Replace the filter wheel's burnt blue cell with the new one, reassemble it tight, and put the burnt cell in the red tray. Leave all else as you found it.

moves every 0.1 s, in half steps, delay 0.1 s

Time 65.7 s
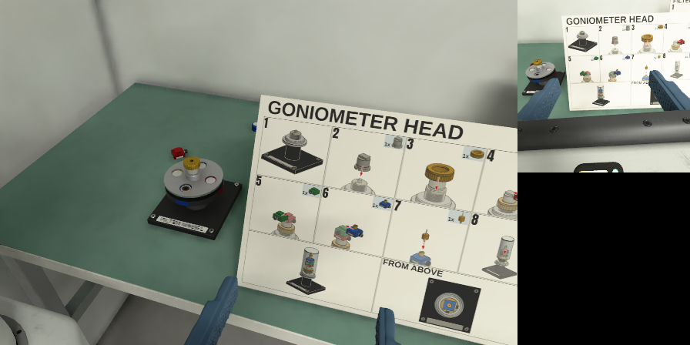C539 R511566295527519594596494473110e443487276

hold
B496500500
B487500500
B476500500
B469500500
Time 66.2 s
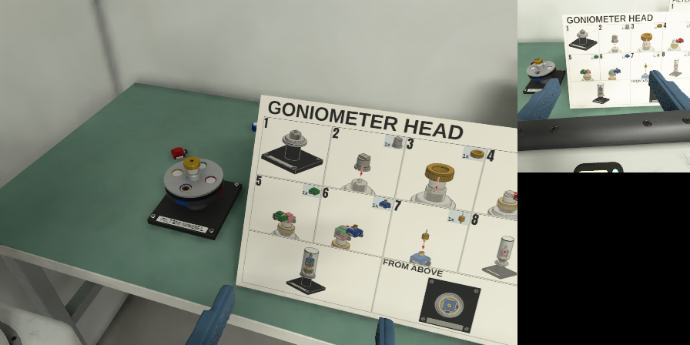C539 R510566292527519594596493473110e443487274

B466500500
B467500500
B474500500
B485500500
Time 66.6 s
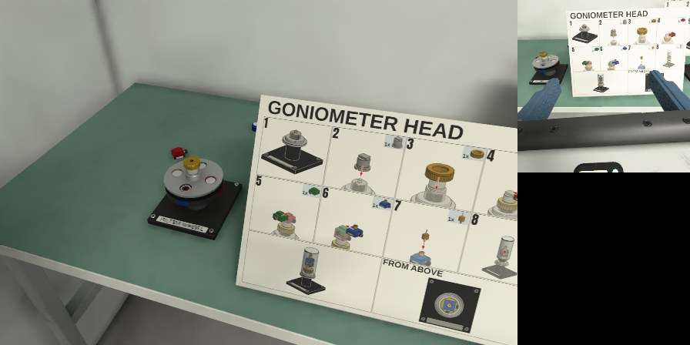C539 R506566277527519594596494473110e439487260

hold
hold
hold
hold
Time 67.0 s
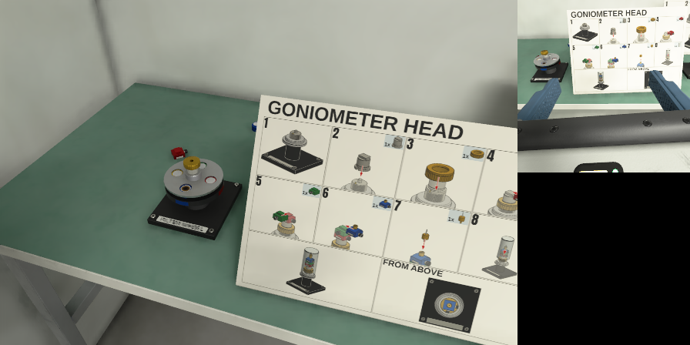C539 R505566276527519594596494473110e438487257

hold
R500500504500498500460
R495500516496492504460
R490498536491484510460
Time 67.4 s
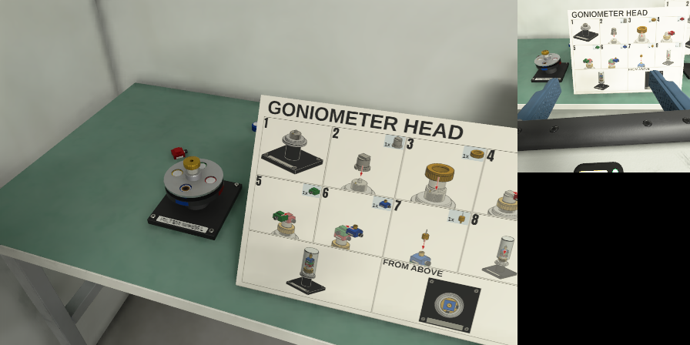C539 R505566276526519595597494475108e438487257

R482496565483472517460
R473498589475462521460
R462496606467454522464
R452494611463450522500
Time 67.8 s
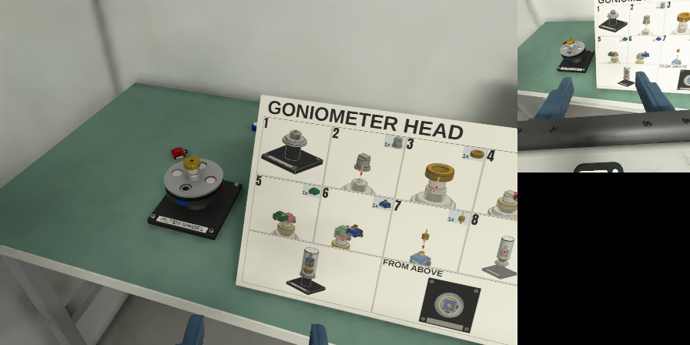C539 R500566292500535594600505498072e437485265

R450494611457452518500
R452496611455454512500
R452496609454456505500
R454496608454458499500
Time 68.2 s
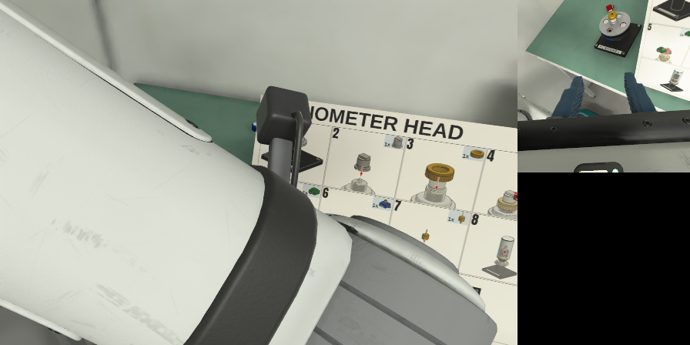C539 R488565319462564566592522532050e430481281

R458496608456460492500
R460496608459462486500
R462498608461464478500
R466502610465466472500
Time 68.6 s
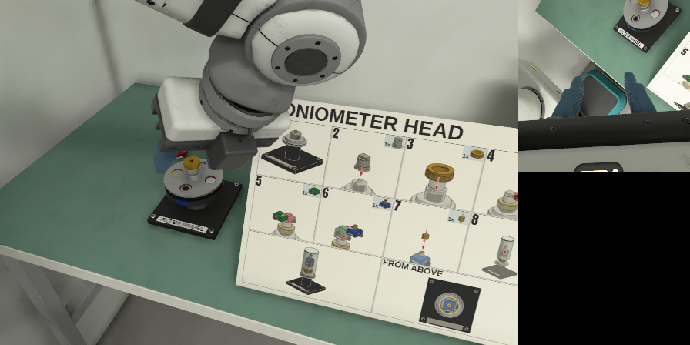C539 R479564343456585530583526549050e425481290

R472510613472468468500
R480518615476470467500
R486530611484472465500
R490542606492474464500
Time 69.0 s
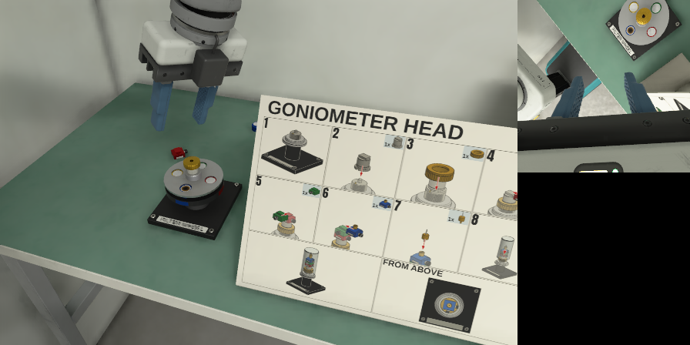C539 R474567364472596506576518562050e425482299

R493550598496476466500
R495558588498480470500
R496574566499486478500
R498584542501490486500
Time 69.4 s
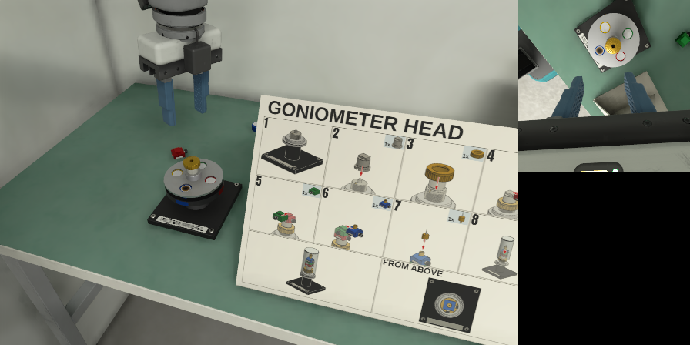C539 R472578384495600499568504574050e426485312

R501572520
R502550506502498498500
R500524498
hold
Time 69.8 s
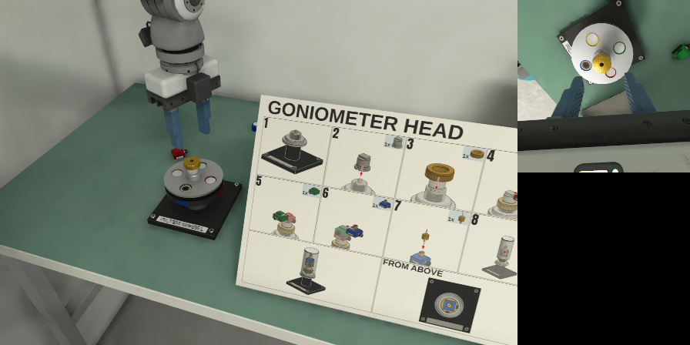C539 R472592388500600500565500576050e429488319

hold
hold
R498510502
R496522502
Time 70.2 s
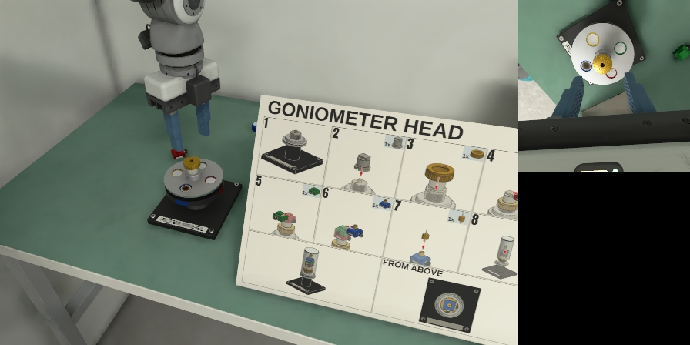C539 R472592388500600500565500576050e429488319

R496534502
R496540502
R496538502500498500500
R498532502
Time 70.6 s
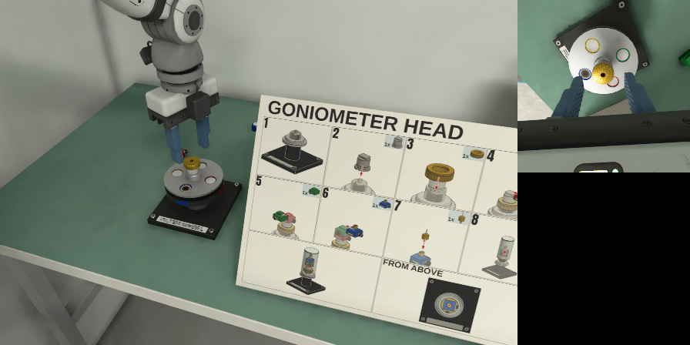C539 R471600389500600500565500576050e430490322

R500526500
R500524498
R500514498
hold
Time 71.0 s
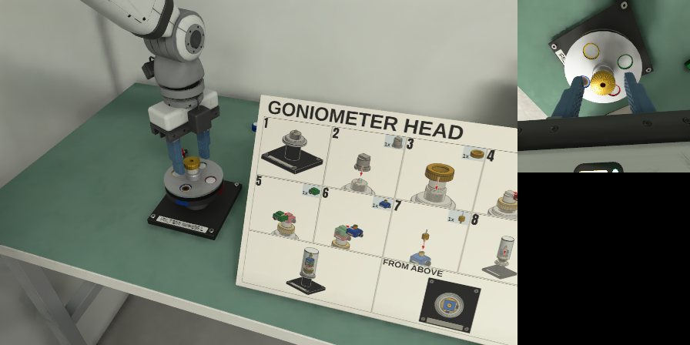C539 R471606389500600500564500577050e432492325

hold
R500498500500500500460
R500500502500500500460
R500500500500500500460
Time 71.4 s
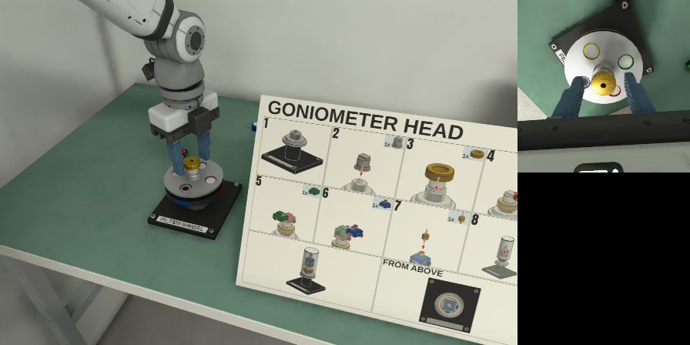C539 R471606389500600500564500577045e432492325

R500500500500500500460
hold
hold
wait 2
R500498500500454500500
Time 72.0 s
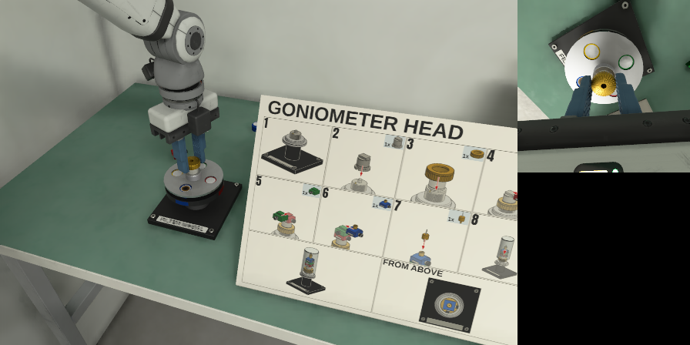C539 R470606388500600500564500577029e432492325

R500498500500408500500
R500498502500392500500
R500498502500390500500
R500498502500390502500
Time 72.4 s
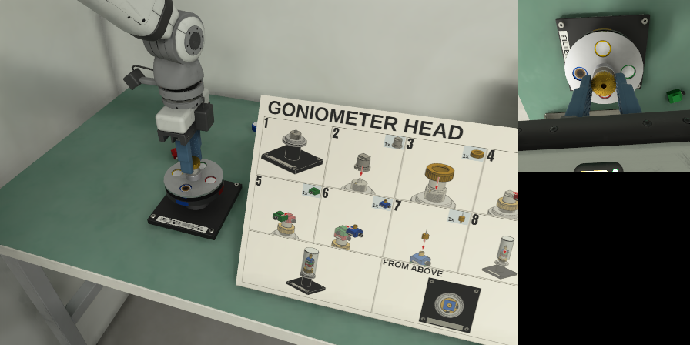C539 R470606388500600500516500599029e432492325

R500498502500390502500
R500498502500390502500
R500498502500390500500
R500498502502390500500
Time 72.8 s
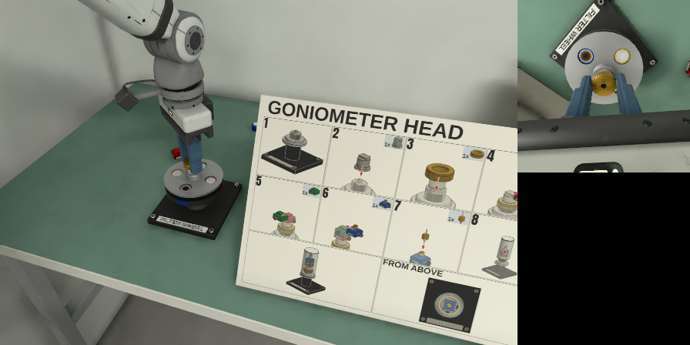C539 R470606388500600499438500578029e432492325

R500498502502390502500
R500498502500390502500
R500498502500390502500
R500498502502390502500
